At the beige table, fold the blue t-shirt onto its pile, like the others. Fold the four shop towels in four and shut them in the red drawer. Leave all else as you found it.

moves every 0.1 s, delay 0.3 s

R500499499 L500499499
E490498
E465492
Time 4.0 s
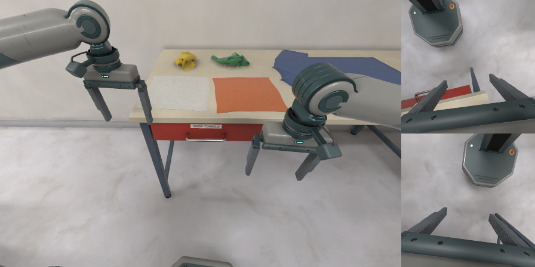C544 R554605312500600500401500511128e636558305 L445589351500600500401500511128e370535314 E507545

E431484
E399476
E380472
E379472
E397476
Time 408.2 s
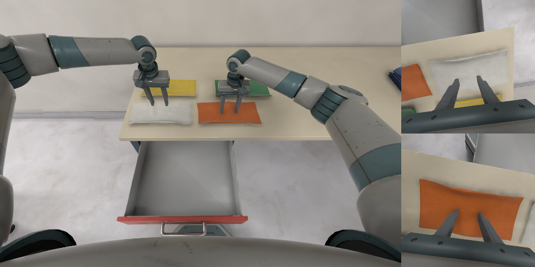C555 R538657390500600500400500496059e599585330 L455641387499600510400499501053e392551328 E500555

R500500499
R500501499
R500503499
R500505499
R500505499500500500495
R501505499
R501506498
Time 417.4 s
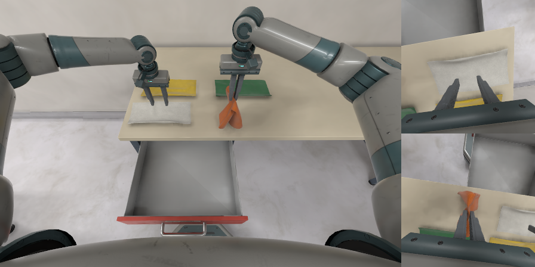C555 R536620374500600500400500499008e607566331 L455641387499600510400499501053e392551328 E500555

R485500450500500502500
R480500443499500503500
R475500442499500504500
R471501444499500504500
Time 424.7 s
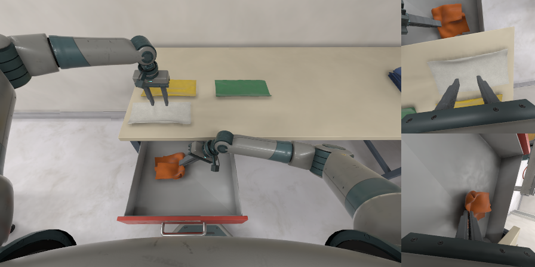C555 R481685332431573500427431500004e605621305 L455641387499599510400499501053e392551328 E500555

hold
R501500499
hold
hold
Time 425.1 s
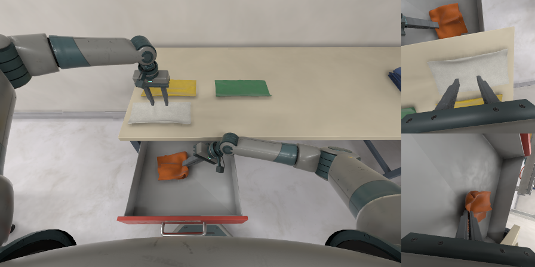C555 R484687332429571500429429500004e608621302 L455641387499599510400499501053e392551328 E500555

hold
hold
R500500499
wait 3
R503499499
R506498499500500501500
R513498500
R518498500500500502500e515492498
R521498500500500503500
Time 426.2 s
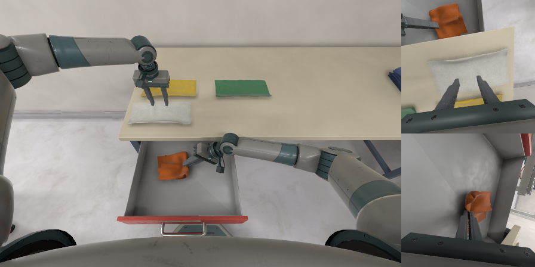C555 R484687332429571500429429500004e609621302 L455641387499599510400499501053e392551328 E500555

R522499499500500504500
R520501499
R515501499500500503500
R510501499
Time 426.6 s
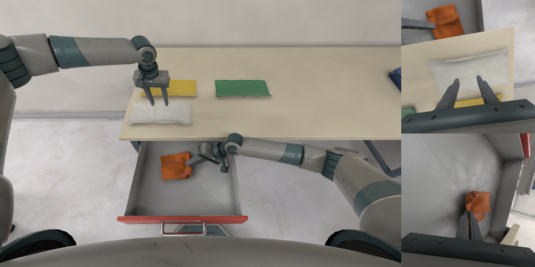C555 R488687332428570500430428500004e613619301 L455641387499600510400499501053e392551328 E500555

hold
hold
hold
hold
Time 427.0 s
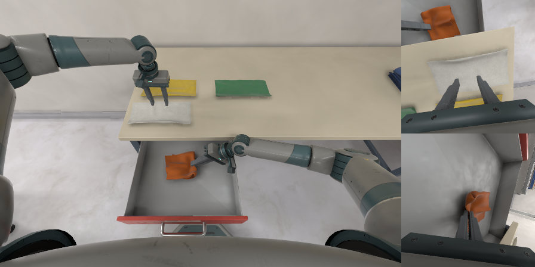C555 R493687333426567500433426500004e617618299 L455641387499599510400499501053e392551328 E500555

R497501500500500501500
R493502500500500502500
R487502501500500503500
R483502502500500503500
R479501502
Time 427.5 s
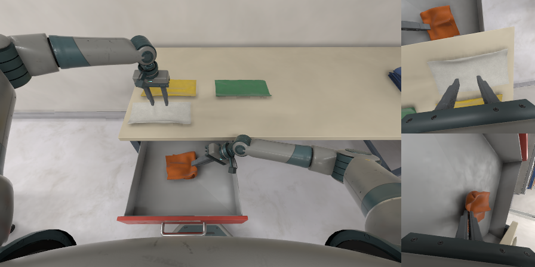C555 R494687333426567500433426500004e618618298 L455641387499599510400499501053e392551328 E500555

R477501503
R475502502
R474502503
R474502502
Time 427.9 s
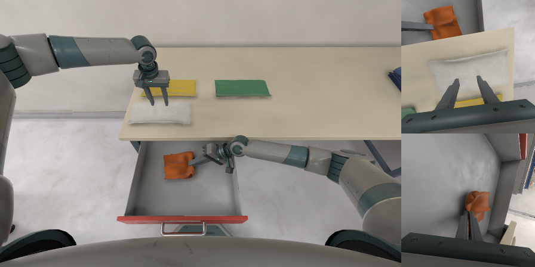C554 R490688333424565500435424500004e615619299 L455641387499599510400499501053e392551328 E500555

R474502502
R477502501
R480502501
hold
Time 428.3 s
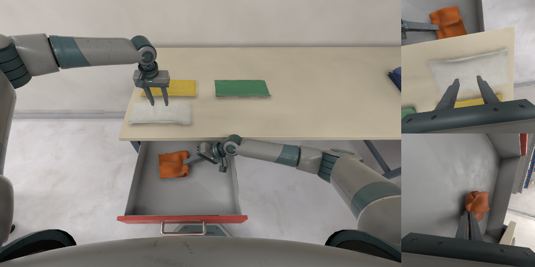C554 R483688335423564500436423500004e609621301 L455641388499599510400499501053e392551329 E500555

hold
hold
hold
hold
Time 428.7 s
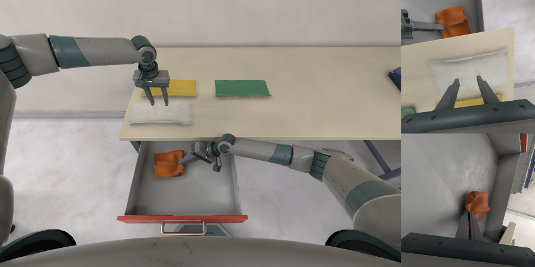C554 R478688335424564500436424500004e605623303 L455641388499599510400499501053e392551328 E500555

R500499499
hold
hold
hold
hold
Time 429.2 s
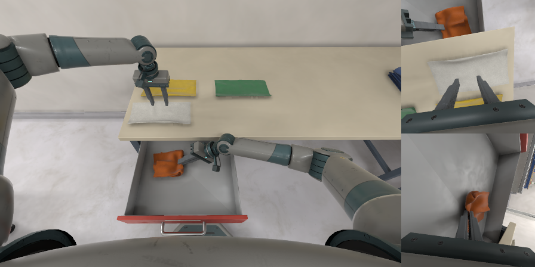C554 R477688335424564500436424500004e604623303 L455641388499599510400499501053e392551328 E500555

hold
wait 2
R500499499500500500506
hold
hold
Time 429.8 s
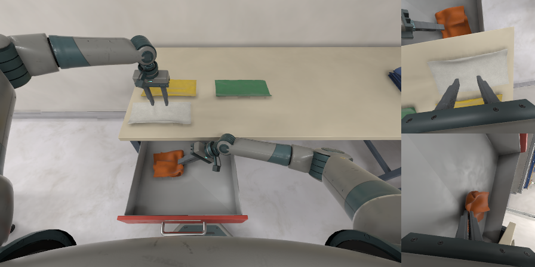C555 R478688335423564500436423500004e605623302 L455641387499599510400499501053e392551328 E500555

hold
R501501499500500499511
hold
R505505499
R508506499
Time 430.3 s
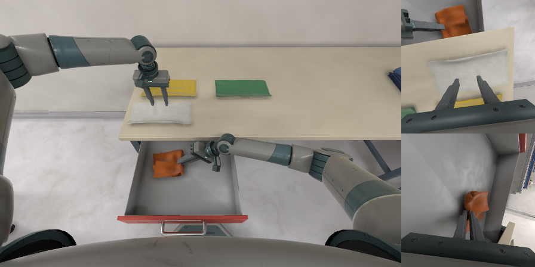C555 R477688335423564500436423500009e605623302 L455641387499599510400499501053e393551328 E500555

R512506498500500498500
R520505498500499496500
R526503498500499492500
R528499498500499487500
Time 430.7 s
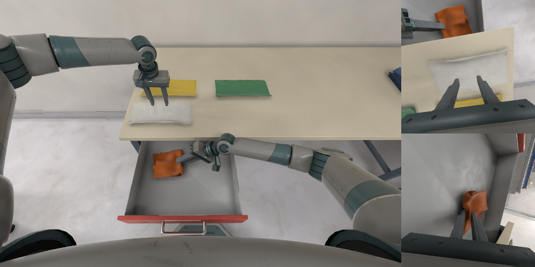C554 R477687335423563500437423500017e605623303 L456641388499599510400499501053e393551328 E500555

R525493498500500483500
R518487497500500480500
R509480497501500479497
R502477497501500479500
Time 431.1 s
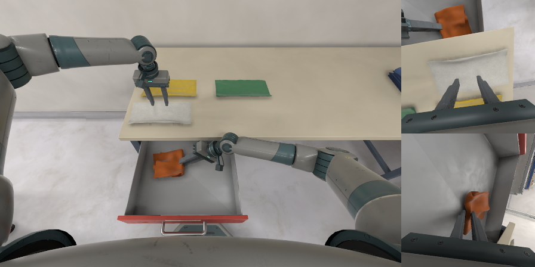C554 R482687335425566499434425499018e608621303 L456641388499599510400499501053e393551328 E500555

R498476497501500479500
R495475497500501479500
R492475497500500480497
R491477497500500483500
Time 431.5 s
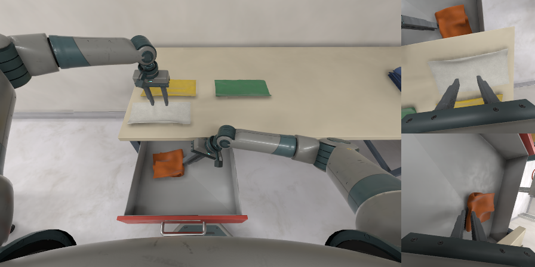C555 R486682334441581499419441499017e606616309 L455641387499600510400499501053e392551328 E500555

R492481498500500487500
R494488498500500492500
R497493499
R499497499500500498500
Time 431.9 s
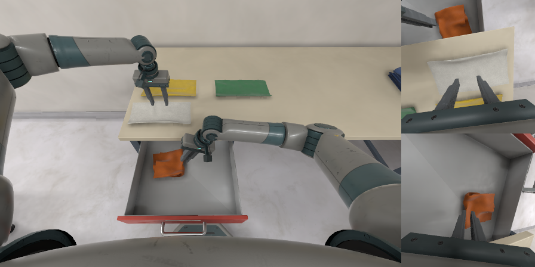C555 R484675333459591500409459499014e595610318 L456641387499600510400499501053e393551328 E500555

hold
hold
hold
R500497499 L500499500500502500500
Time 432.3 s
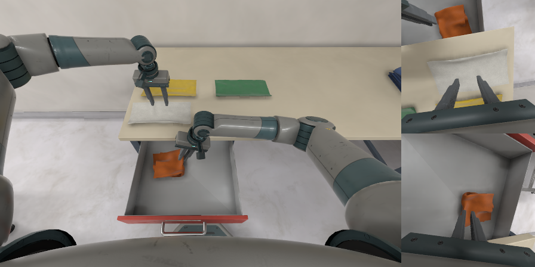C555 R482672333465594500406465499014e590607322 L456641387499600510400499501053e393551328 E500555

R500494499501500499503e499494504 L500499500500505500500
R500490499502501498500 L499498501500510500500
R500486499503501498504 L499498502500515500500
R500482499503501497500 L498497503500520500500
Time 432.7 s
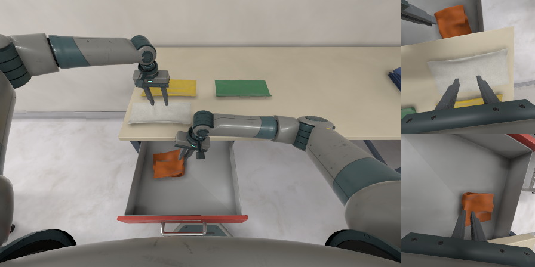C555 R482672333466594500406466499014e590607322 L455641387499600510400499502053e393551328 E500555

R500478500503501496500 L497497503499524500500
R500476501503501496500 L497497504499526500500
R499475502504501496505 L497498504500527500500
R499476502504501496500 L497498504500527500500
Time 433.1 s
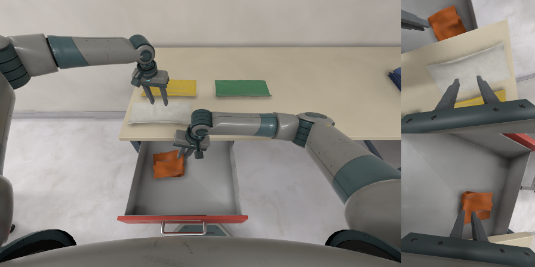C555 R482668333468595503405468499019e589605323 L455640388501600510402499517053e392551328 E500555

R499477502504501496500 L497498504500528500503e501501501
R499477502503501496500e488484511 L497498504500528500500
R499478503503501496505e488484511 L498498504500528500500
R498478504503501496500e488482510 L498498504500527500500
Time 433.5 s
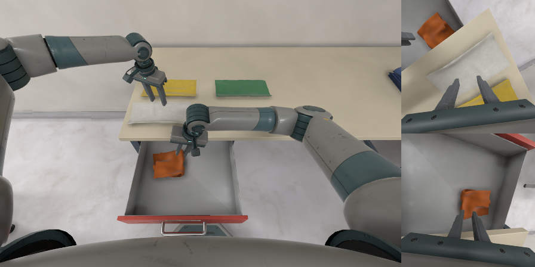C555 R482661334472596507404472499024e586601326 L454640390504600508410500544053e391552327 E500555

R498481504503501496500 L499498504500527500500
R497482504503501496500 L499498504500528500500
R498483505503501496505 L499498504500528500500
R498484505503501496500 L499499504500528500500
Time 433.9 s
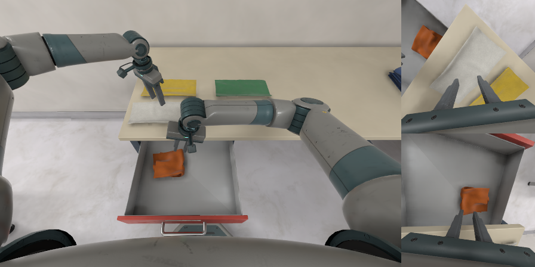C555 R481655335476597510403476499029e582596330 L453640391506600506427500569056e391551327 E500555

R498485506503501497500 L499499504500527500500
R497487505503501497500 L499499504500527501500
R497489506503501497505 L500498504500528501500
R497491506502500497500 L500498504500528500500
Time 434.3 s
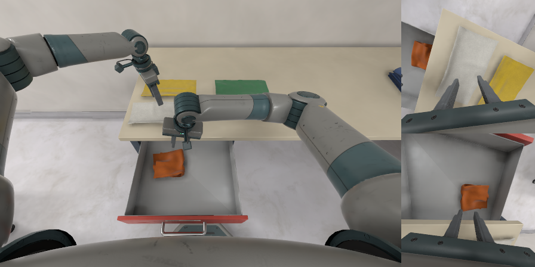C555 R480650337480597513402480500034e578592332 L452640393508600504450501587056e392553328 E500555

R497493506502500497500 L500498504500528500500
R497495506502500497500 L500499504501527500500
R496496507502500497504 L500499503501527500500e509503505
R496497508502500497500 L501500503500528500500
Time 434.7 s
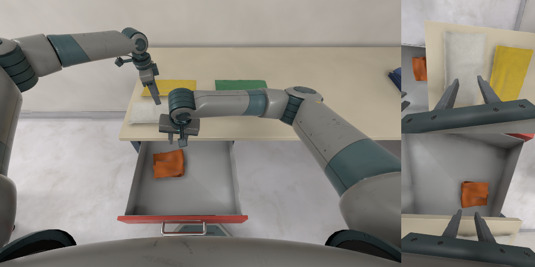C555 R479647339483597516401483500039e575589334 L452640394508600501478501598056e394554329 E500555

R495498509502500497500 L501500503500528500503
R494499511502500497500 L501500504500528500500
R493499512502500497504 L502501504500528500500
R492499514501500497500 L501501504500527500500
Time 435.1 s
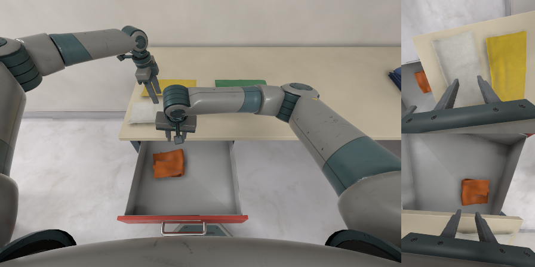C555 R478645341487597518401487500043e571587335 L452639396509600499507500600056e395554329 E500555

R490499515501500497500 L502502503500527500500e514504506
R490499517501500497500 L502502504501527500500
R489499518502500497505e483492502 L502503504501528500500
R488499520e482491502 L502503504501528500500
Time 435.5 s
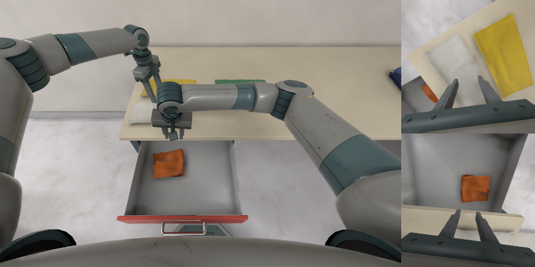C555 R475645345490598519401490499047e567585336 L452640397508600496536501593059e398556331 E500555

R487499521502499498500 L502504503500528500500
R486500522502499498500 L503505503500528500500
R485499523502499498504 L503505503500527500500
R485499524502499498500 L503506503500527500500
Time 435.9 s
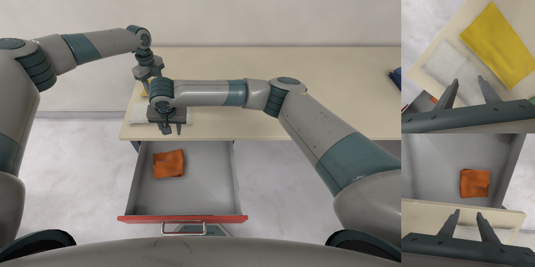C555 R472646351493598520400493499052e562583336 L452641399507600494561500579059e402557332 E500555

R484499525501499498500 L503506503501527500500
R483499526501499498500 L503506503501528500500
R483500527501500498504 L503506503501528501500
R482500527501499498500 L503506503500528501500e519506506
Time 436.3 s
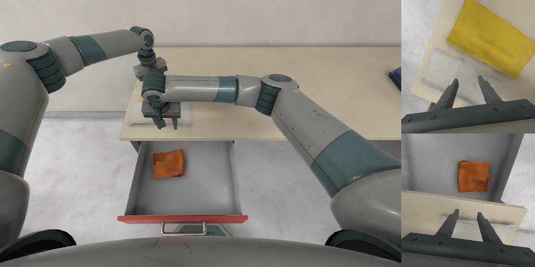C555 R467646358495598522400496498056e556581337 L453643400505600492582500558059e405559333 E500555

R483500528 L504507503500527500503e519505506
R484500526501499499500 L504506503500525500500
R486500523501499499500 L503505502500522500500
R488500518 L503504501500518500500
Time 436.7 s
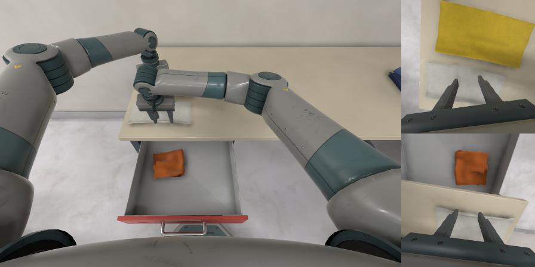C555 R461646367498598522400498497060e548579336 L454646401503600491595500531059e409560335 E500555

R491499513501500499503 L503503500500513500500
L502501500
R498499503501500500500
R500499501
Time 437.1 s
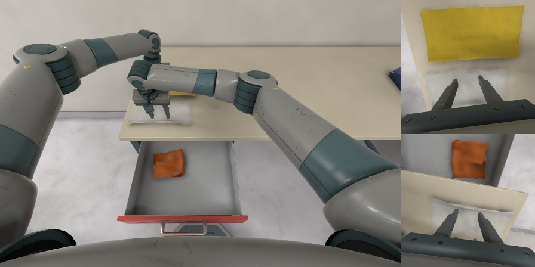C555 R457647374499598522400500496060e540578335 L455648402501600491600500509062e413561336 E500555

hold
hold
hold
hold
hold
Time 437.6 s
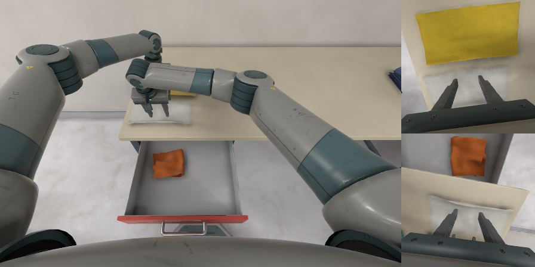C555 R456647376499597523400500496063e538577335 L455648403500600491600500504062e414562336 E500555

hold
hold
R501498499 L501498498
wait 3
R501503499 L501503498
R501508500 L500508498
R500516502 L499515498501501500500
R500522503e493509496 L498520499
R500522503 L498521499
R500519503 L498518499501500501500
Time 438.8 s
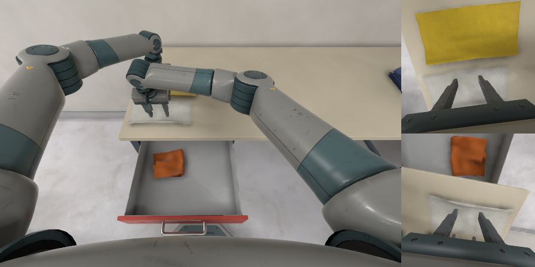C555 R456647376499597523400500496063e538578335 L455649402500600491600500504062e414562336 E500555

R500512501 L500511498
hold
R500501499500499500497 L501501498
R501499499500499500509
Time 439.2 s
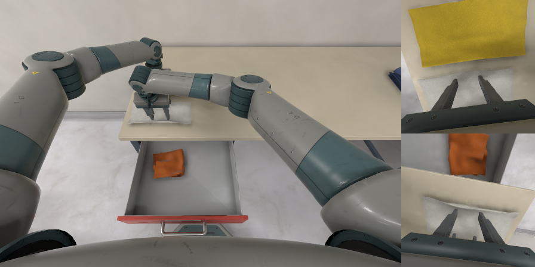C555 R456654377499597522400500496063e536580333 L454655402500600491600500503062e414566335 E500555

hold
hold
hold
L501498499500500500497
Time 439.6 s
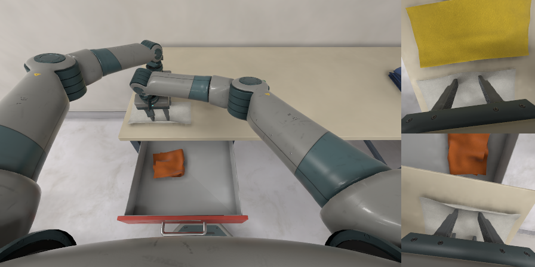C555 R455656377499597522400500496061e536581333 L454657402500600492600500504062e414567335 E500555

L501498499500500500509
hold
hold
L501499499
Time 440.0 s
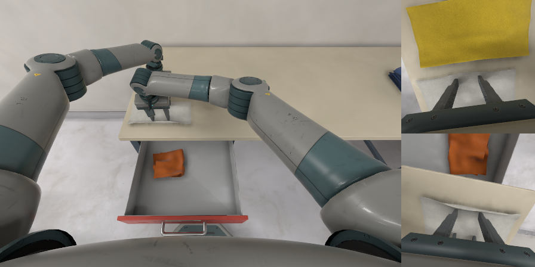C555 R455656377499597522400500496062e536581333 L454657402500600492600500504060e414567335 E500555

R501500499 L501501498
R501502499 L501503498
R501504500 L501504498
R500504500500500500490 L501505498500500500491
R501505500500500500490 L501505498
R501505500 L500505498500500500503
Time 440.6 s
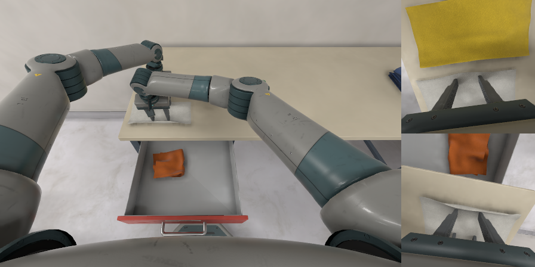C555 R455656377499597522400500496062e536581333 L454657402500600492600500504061e414567335 E500555

R501505500500500500504
R501504500500500500497 L500504498499500500492
R501503499
hold
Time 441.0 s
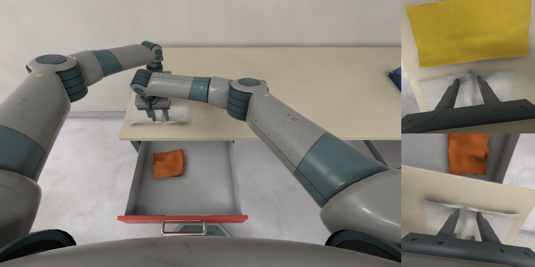C554 R455657378499597523400500496052e535582333 L454657403500600492600500504055e414567336 E500555

R501504499
R501504499500500500490 L500504498500500500494
R501504499500500500490
R502504499500500500496 L500504499500500500493
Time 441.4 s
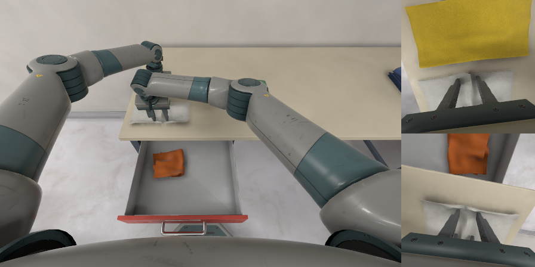C554 R455657378499597523400500496049e535582333 L454657403500600492600500504048e414568336 E500555

hold
R502503498
hold
R501504499
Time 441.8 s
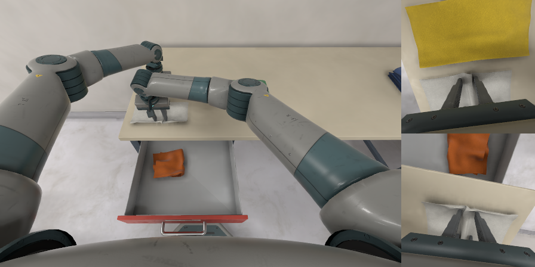C554 R455657378499597523400500496040e535582333 L454657403500600492600500504036e414568336 E500555

hold
R501504499499500500492 L501503499500500500493
hold
hold
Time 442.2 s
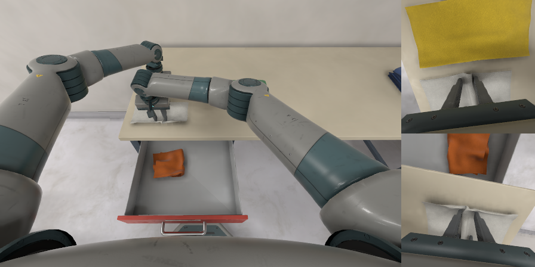C554 R455657378499597523400500496036e535582333 L454657403500600492600500504035e414568336 E500555

L500504498
R501504498500500500493 L500504498500500501494
hold
R501504498500500500492 L501504499499500500493
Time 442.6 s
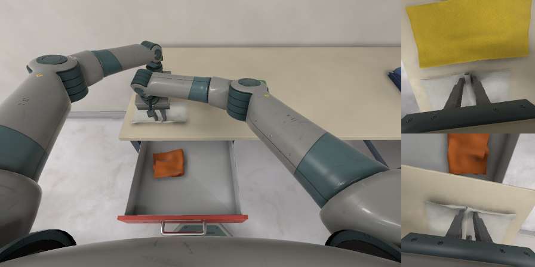C554 R455657378499597523400500496029e535582333 L454657403500600492600500504029e414568336 E500555

hold
R501504498500500500493 L500504499499500500493
hold
R501504498499500500494 L500504499500500501494
